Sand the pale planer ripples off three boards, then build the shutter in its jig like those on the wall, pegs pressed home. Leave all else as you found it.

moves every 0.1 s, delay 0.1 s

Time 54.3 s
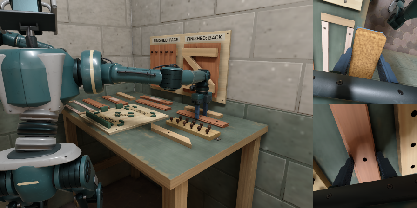C515 R557588510500600500578500563055e513527450 L374561533500600500424500435050e305483512

R499497500 L489500486
R499489500 L493500492
R499479500 L497499497
R494469505
R486464511e501496502
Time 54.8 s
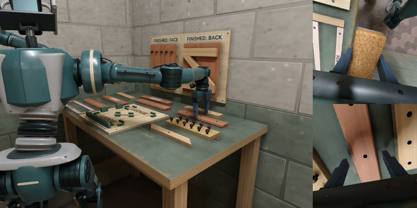C515 R556581510500600500578500562073e513525450 L369561527500600500424500435050e300482509

R474472520
R464486528 L500500500
R458496532
R457500532
R457501532e503502518
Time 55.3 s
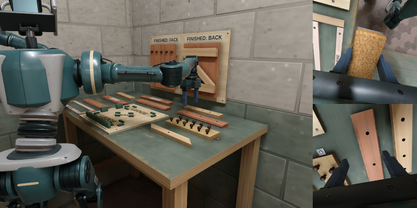C515 R539571523500600500578500563073e515524454 L369561527500600500424500435050e300482509

R458501533e504502522
R457501533e504500524
R457501532e503499526
R457501532e502500530
R458500532
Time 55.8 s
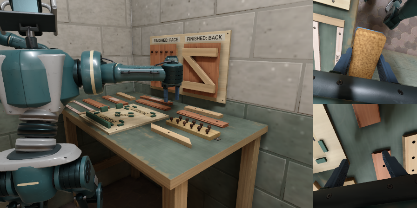C515 R516572540501600500578500563073e516524468 L369561527500600500424500435050e300482509

R458500532
R457501532
R457501532
R457501532
R457500533
